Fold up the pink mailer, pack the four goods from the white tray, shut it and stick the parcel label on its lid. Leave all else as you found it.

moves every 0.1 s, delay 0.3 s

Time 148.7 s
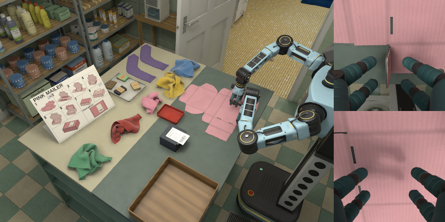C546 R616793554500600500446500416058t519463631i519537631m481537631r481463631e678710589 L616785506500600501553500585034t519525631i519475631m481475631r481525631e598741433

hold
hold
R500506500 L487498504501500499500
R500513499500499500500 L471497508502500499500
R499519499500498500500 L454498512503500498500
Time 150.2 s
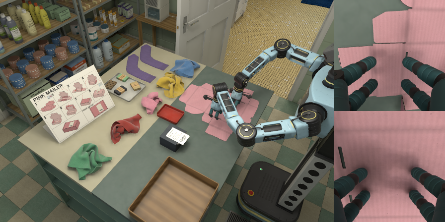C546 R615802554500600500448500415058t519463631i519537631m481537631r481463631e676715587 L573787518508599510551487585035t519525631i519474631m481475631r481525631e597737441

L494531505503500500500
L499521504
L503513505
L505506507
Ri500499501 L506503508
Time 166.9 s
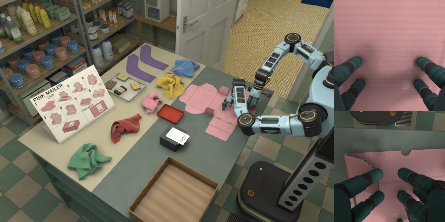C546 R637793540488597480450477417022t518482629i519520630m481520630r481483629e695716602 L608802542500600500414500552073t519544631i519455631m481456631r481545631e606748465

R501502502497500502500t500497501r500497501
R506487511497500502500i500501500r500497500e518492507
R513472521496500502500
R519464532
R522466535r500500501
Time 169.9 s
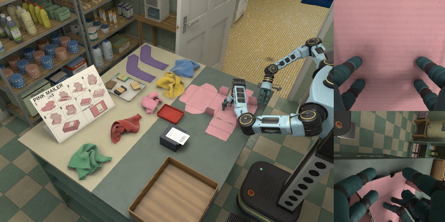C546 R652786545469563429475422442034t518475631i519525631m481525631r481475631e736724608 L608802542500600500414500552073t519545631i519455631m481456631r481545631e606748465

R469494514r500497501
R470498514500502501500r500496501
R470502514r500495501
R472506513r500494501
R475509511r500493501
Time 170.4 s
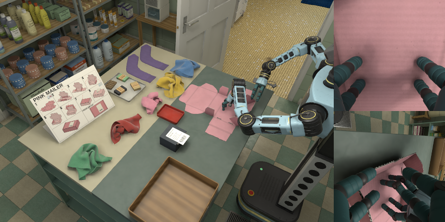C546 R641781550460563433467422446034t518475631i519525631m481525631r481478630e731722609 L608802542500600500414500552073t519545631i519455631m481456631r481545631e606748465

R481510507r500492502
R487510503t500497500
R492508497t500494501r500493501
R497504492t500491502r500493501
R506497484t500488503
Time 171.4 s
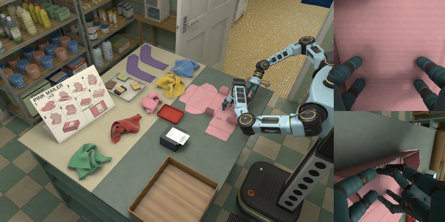C546 R635781549460563434467423446038t518471632i519525631m481525631r481474631e726722609 L608802542500600500414500552073t519545631i519455631m481456631r481545631e606748465

R515478494t500506499r500502499
Rr500505499
hold
R500499499
hold
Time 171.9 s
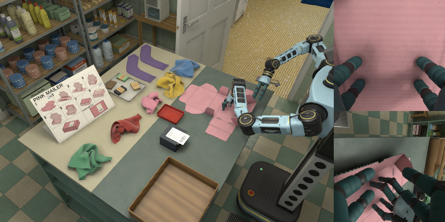C546 R644773544459563434468422446035t518474631i519525631m481525631r481471631e735719609 L608802542500600500414500552073t519544631i519455631m481456631r481545631e606748465

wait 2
R498503515504500498500t500494500i500506500m500506500r500494500
R497507532508500495500t500489500i500512500m500512500r500489500
R495511550513500492500t500490500
R494513560515500490500
R493514566517500489500m500503500e489491501
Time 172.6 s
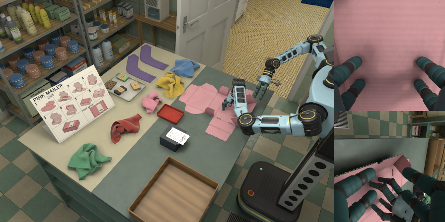C546 R644773546460565435467424445040t518471631i519528631m481528631r481471631e735719609 L608802542500600500414500552073t519544631i519455631m481456631r481545631e606748465

R493515568518500489500e486490501 Le503506499
R494517568518500489500
R494521566519501489500
R494530560519501489500
R494540550519500489500
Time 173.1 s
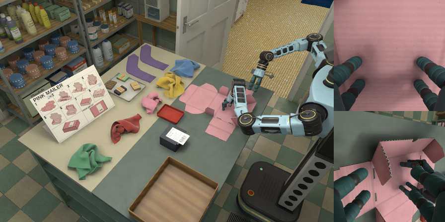C546 R642779572471582450458442430057t518463631i519537631m481537631r481463631e731716609 L608802542500600500414500552073t519544631i519455631m481456631r481545631e607749465

R496545534516500490500
R497543519514500492500
R498534507
R498522500
R497512495
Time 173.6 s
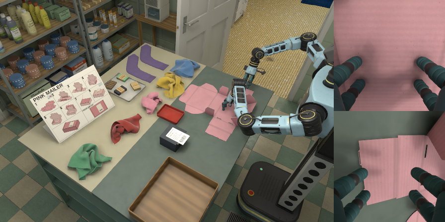C546 R640796594485595473451469419057t518463631i519537631m481537631r481463631e720717609 L608802542500600500414500552073t519544631i519455631m481456631r481545631e607749465

R496505492
R494505490
R493504489
R495503492495500503500
R498501496490500506500
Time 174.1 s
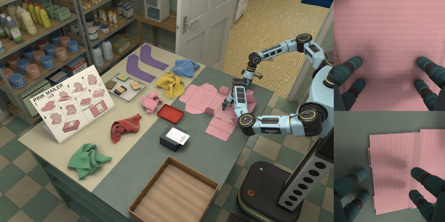C546 R639800594487597478450474417059t518462631i519537631m481537631r481463631e717718609 L608802542500600500414500552073t519545631i519456631m481456631r481545631e607749465

R501498500484500510500
R502496502479500512500t500502501r500502501
R503493504476500514500r500503501
R504491505474500516500
R504490505474500516500
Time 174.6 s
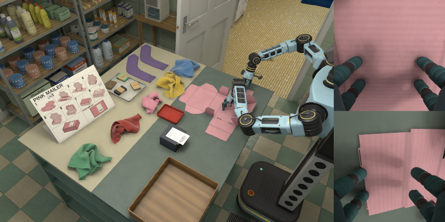C546 R638799592481593469452463420059t518462631i519537631m481537631r481462631e720721609 L608802542500600500414500552073t519545631i519455631m481456631r481545631e607749465

R504489506475500516500
R503487505477500514500r500503500
R502487504479501513500t500503499i500496500m500496500r500505499
R501487503482501511500t500506499i500490499m500490499r500510499
R500487501485501510500
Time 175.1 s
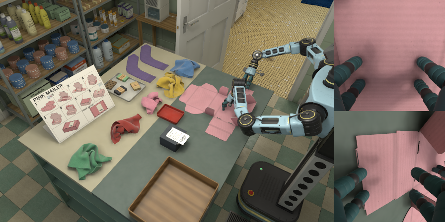C546 R640795595464571439463430439059t518461632i519537631m481537631r481461632e728727609 L608802542500600500414500552073t519545631i519455631m481456631r481545631e607749465

R499486498488500508500t500507499r500511499
R497485496490500507500
R495486493t500502500i500502500m500502500r500504500
R494487490t500499501i500504501m500504501r500501501
R492489487499499500500t500498501i500505501m500505501r500499501
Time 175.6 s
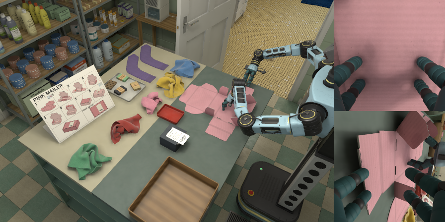C546 R641788596455549426474413458044t518468630i519528630m481528630r481468630e729730608 L608802542500600500414500552073t519545631i519455631m481456631r481545631e607749465

R491490485502499499500t500498500i500504500r500498500
R489491481505500497500t500496500i500506500m500506500r500495500e498490502
R488492481507500496500
R493496489508500495500t500496501r500496500
R500503501508500495500t500496501r500496500
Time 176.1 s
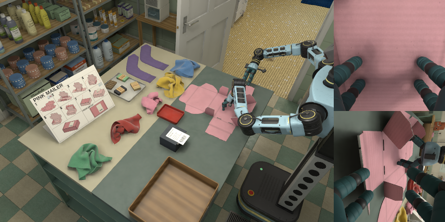C546 R639784593455548425475412458050t518466630i519533631m481532631r481467631e729728608 L608802542500600500414500552073t519545631i519455631m481456631r481545631e607749465

R507513512510501494500t500496501r500496500
R511521518512501493500t500497501r500498500
R511527517514500491500t500500501
R508529512514500491500t500502500
R502528504511500493500
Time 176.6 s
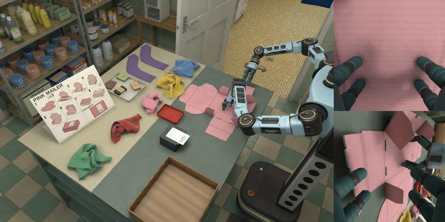C546 R638784593459561432469421448059t519461631i519536631m481536631r481463631e730725609 L608802542500600500414500552073t519545631i519455631m481456631r481545631e607749465

R498524498507500496500
R495516493502500499500
R493508489497500502500
R492502486493500504500
R492498485491500506500
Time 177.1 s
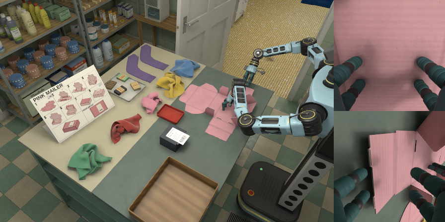C546 R641796596466574442462433436057t519463631i519537631m481537631r481463631e727725609 L608802542500600500414500552073t519545631i519455631m481456631r481545631e607749465

R492492487490500506500
R493484489490500506500
R494476491491500506500
R494471490491500506500
R493468488492500505500r500501500
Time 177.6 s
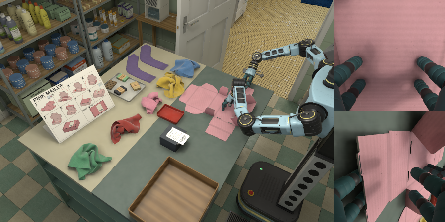C546 R638795591461566435466425444057t519463631i519537631m481537631r481463631e726728608 L608802542500600500414500552073t519545631i519455631m481456631r481545631e607749465

R491467485492500505500
R488467481493500504500t500501500
R485469477494500504500
R482471472
R480474468497500501500r500502500
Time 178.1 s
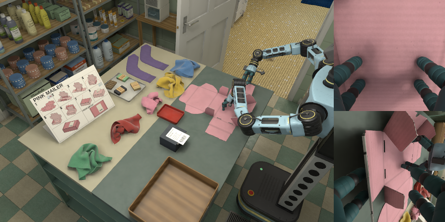C546 R635783586457554428472416453058t519462631i519537631m481537631r481462631e728726609 L608802542500600500414500552073t519545631i519455631m481456631r481545631e607749465

R479480465
R480484467499500500500e485492501
R491486485501500499500t500502499e493490501
R504485506504500498500e504488501
R517487527506500497500e516491500
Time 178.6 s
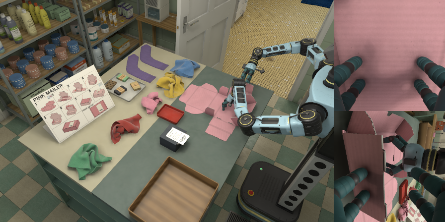C546 R627772574455550426474413457058t519462631i519537631m481537631r481463631e725724609 L608802542500600500414500552073t519545631i519455631m481456631r481545631e607749465

R523492538508500495500e519491500
R527501544511500493500t500499500
R526508544513500492500t500499501r500500501
R519508532510500494500r500499500
hold
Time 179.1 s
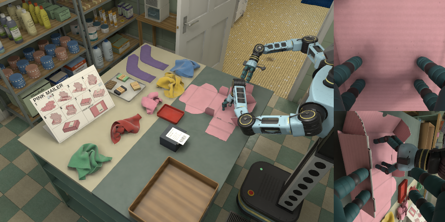C546 R631767580457557430471418451056t519464630i519537631m481537631r481463631e729720609 L608802542500600500414500552073t519545631i519455631m481456631r481545631e607749465

hold
R501501501
R500501500
hold
R491501500500501499500t500511500i500489500m500489500r500512500
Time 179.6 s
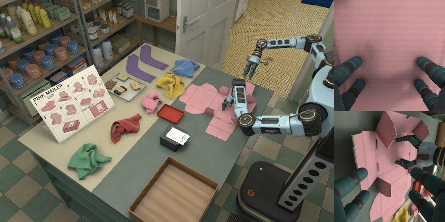C546 R637769590461566436466425443057t519463631i519537631m481537631r481462631e732719609 L608802542500600500414500552073t519545631i519455631m481456631r481545631e607749465

R477500501500503500500t500507499i500489499m500489499r500511499
R460500502500505500500t500503500i500497500m500497500r500503500
R446500502500507501500t500504500i500496500m500496500r500505500
R438500502499508501500t500511498i500486497m500486497r500515497
R434500502499509501500t500504500i500497500m500497500r500504500
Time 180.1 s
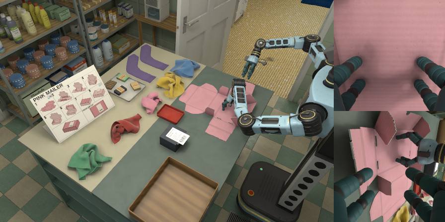C546 R631769591460566437464425444042t519470631i519528630m481528630r481471631e727719609 L608802542500600500414500552073t519545631i519455631m481456631r481545631e607749465

R433501502499509501500t500508498i500488497m500488497r500512497
R433501502500509501500t500497501i500504501m500504501r500496501
R435506501500509501500r500495501
R438515499500510501500
R447530496500510501500i500503501m500503501
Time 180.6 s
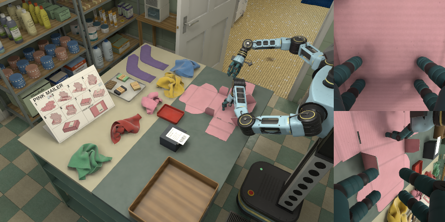C546 R605769592453565440459424450024t519479630i519519629m481519629r481481629e704722605 L608802542500600500414500552073t519545631i519455631m481456631r481545631e607749465

R460544492500510502500
R474551490500509502500
R485549490500508501500
R496538490500506501500
R506522490
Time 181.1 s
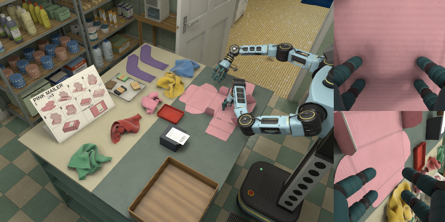C546 R584782590445564446454423456034t519475631i519525631m481525631r481475631e685730594 L608802542500600500414500552073t519545631i519455631m481456631r481545631e607749465

R513506489
R516492489500498500500
R517483488500495500500
R518481487500492499500
R520482485500491499500e513485511
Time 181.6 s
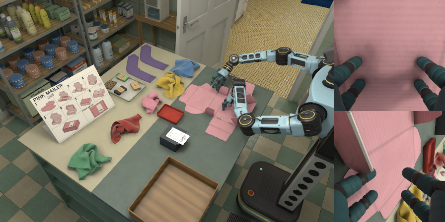C546 R586790586442563449453423458034t518475631i519525631m481525631r481475631e689733596 L608802542500600500414500552073t519545631i519455631m481456631r481545631e607749465

R522485483499489499500
R523487481499489499500
R524491480499489499500
R525495480499490499500t501498500
R525499480499492499500
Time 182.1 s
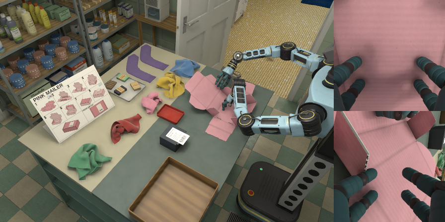C546 R594783580449563442458423452033t518476631i519525631m481525631r481475631e695727601 L608802542500600500414500552073t519544631i519455631m481456631r481545631e607749465

R524503480499493499500t502495501
R523506480499493499500
R520510482499493500500t501493502r500497501
R517513485499493500500r500496501
R511513488t501492501
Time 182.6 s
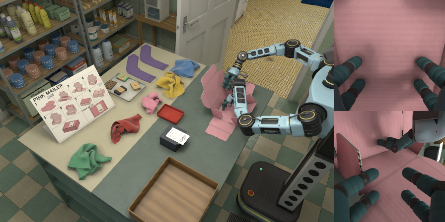C546 R604781573456564437464423448031t519478630i519525631m481525631r481477630e701726604 L608802542500600500414500552073t519545631i519455631m481456631r481545631e607749465

R506511493t501492501r500495501
R502508497500498500500t500491502r500495502
Rt500491502r500493502
hold
R498507499t499491501r500492502
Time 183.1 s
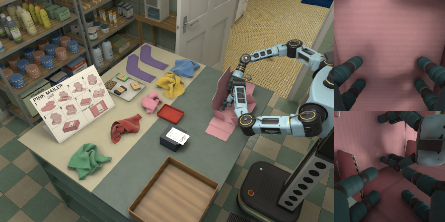C546 R609783569460564434467423446032t520477631i519525631m481525631r481478630e704726605 L608802542500600500414500552073t519545631i519456631m481457631r481546631e607749465

Rr500491502 L499507499t500496500i500504500m500503500r500496500
L500498498t500492500i500510500m500509500r500490500
Rt499491501r500490502 L501487497500500500500t500489500i500515500m500514500r500485500
L501472496503500498500t500489499i500516499m500515499r500485499
Rr500489502 L501460495508500495500t500489499i500515498m500514498r500486498
Rt499490502r500489502 L501456491519500488500t500502500i500495500m500495500r500504500
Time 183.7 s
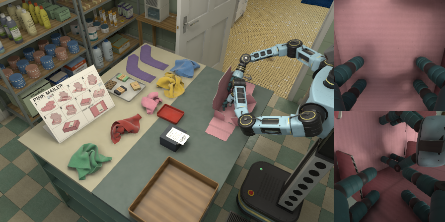C546 R609783568460564434467423445033t519476631i519525631m481525631r481477631e703726605 L608801541500600500414500552059t519539631i519463631m481463631r481538631e606749465

Rr500489502 L500456487529500482500t500505501m500491501
Rt499489501r500488501 L498467486527500483500i500490501r500508501
Rt499490501 L498481490517500489500
hold
Rt498491501r500489501
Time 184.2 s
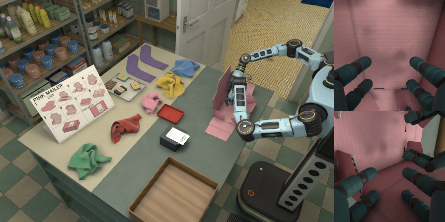C546 R609783568461564434467423445034t519475631i519525631m481525631r481476631e703726605 L609784538515595526414499552055t519536631i519465631m481465631r481536631e602749449

Rr500489502
hold
R499500500500500500500r500488502
hold
Rt500492501
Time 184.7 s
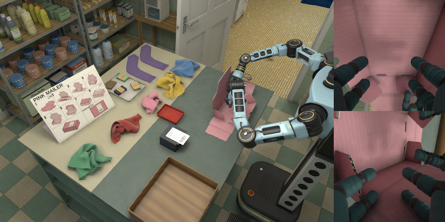C546 R609783568461564434467424445035t518474631i519525631m481525631r481475631e703726605 L609782537519593532414500552057t519537631i519463631m481463631r481537631e602750446

Rt500494501
Rt501495501r500493500
Rt501499500i500498500m500498500r500500499
Rt501507498i500491498m500491498r500511497
Rt501512497i500485496m500485496r500518495
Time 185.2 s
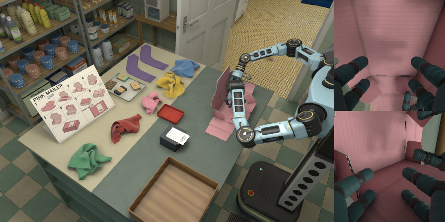C546 R608782568461565435466424444039t518470632i519525631m481525631r481470632e704725605 L609782537519593532414500552057t519537631i519463631m481463631r481537631e602750446

R501502500t500511497i500486496m500486496r500518495
Rt500496502i500508502m500508502r500495502
Rt500490503r500489503
Rt500488503
Rt500489502
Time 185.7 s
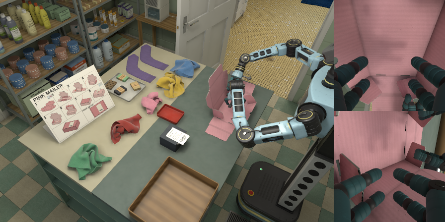C546 R608783569461565434467424445014t518483629i519514628m481514628r481486628e704725605 L609782537519593532414500552057t519537631i519463631m481463631r481537631e602750446

hold
Rt500491502
Rr500497501 L500499499501500500500
R499507500499500502500t500491501 L500492494510500494500
R499512499498500503500 L499482486521500487500
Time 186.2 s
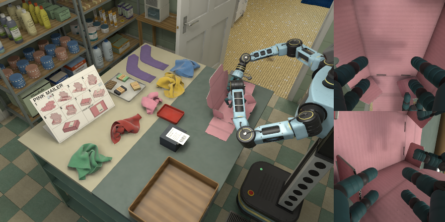C546 R609782568461565435466424445033t519476631i519525631m481525631r481476631e704725605 L609782537519593532414500552057t519537631i519463631m481463631r481537631e602750446

R499513499t499491501r500498500 L498475475531500481500
Rt499490501 L497473467537500477500
Rt499489501r500494501 L499480461540501475500
Rt498488502r500492502 L500490458541501474500
R497510501t498487502r500491502 L502504458540500475500e552524441
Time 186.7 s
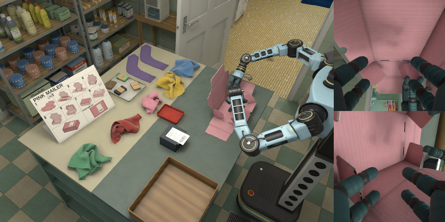C546 R610783568459564434467423446031t519478631i519525631m481525631r481479630e704726605 L610775531534575557414500552058t519537631i519463631m481463631r481537631e606754428

Rt498486502r500490503 L503517461538499476500
Rt498485502r500489503 L502525470528499483500
L500528482516499490500
Rt499485502r500488502 L495525495
Rr500488502 L491520504502500498500
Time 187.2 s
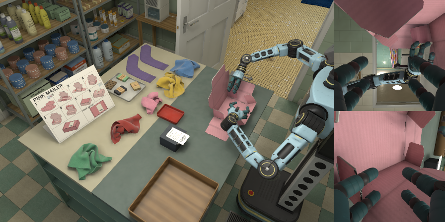C546 R609783568459564435466423445032t519477631i519525631m481525631r481478630e704726605 L612775515551521584415500552058t519537631i519463631m481463631r481537631e625763405

Rt499485501r500487502 L484511510
L479504514
Rt498485501r500486502 L477500516
L478501516
Rr500486502 L479503516
